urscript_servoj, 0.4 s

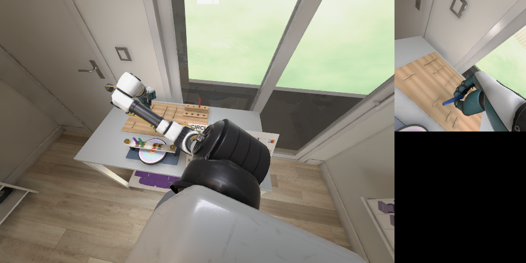R joints 26 26 96 -8 -103 55, 481 -471 1061, 0 0 -100, 40 -92 0, 3, tips 15 36 124, 24 52 126, 7 55 125, -10 43 56, -22 42 51. Torso joints 455. Base. Head -67 53. Camera 21 -73 1549, 23 -55 -80, -92 -39 0
servoj([0.4516, 0.4528, 1.6735, -0.1466, -1.8008, 0.9665])
rq_move(248)
set_thumb([0.015, 0.036, 0.124])
set_index([0.024, 0.052, 0.126])
set_middle([0.007, 0.055, 0.125])
set_ring([-0.010, 0.043, 0.056])
set_little([-0.022, 0.042, 0.051])
set_torso([0.455])
set_base([0.000, 0.000, 0.0000])
set_head([-1.1701, 0.9264])

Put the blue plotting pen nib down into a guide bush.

servoj([0.1778, 0.4099, 2.1039, -0.0746, -1.8402, 0.8179])
rq_move(255)
set_thumb([0.016, 0.046, 0.121])
set_index([0.022, 0.045, 0.124])
set_middle([0.006, 0.050, 0.123])
set_base([0.000, 0.000, -0.0004])
set_head([-1.1690, 0.9258])
